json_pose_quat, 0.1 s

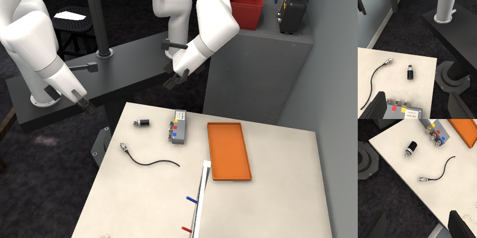R 428 -228 184, 29 34 -89, 93 12 35, 89. L 444 59 194, -24 -65 -72, -88 46 -12, 89. Camera 1081 -305 856, -53 35 -77, 51 86 4
{"right": {"position": [0.428, -0.228, 0.184], "rotation": [0.005, 0.620, 0.750, 0.231], "gripper": 0.089}, "left": {"position": [0.444, 0.059, 0.194], "rotation": [0.286, 0.459, -0.807, 0.240], "gripper": 0.089}}

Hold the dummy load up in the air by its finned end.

{"right": {"position": [0.454, -0.214, 0.170], "rotation": [0.032, 0.508, 0.841, 0.181]}, "left": {"position": [0.457, 0.019, 0.144], "rotation": [0.302, 0.476, -0.793, 0.230]}}
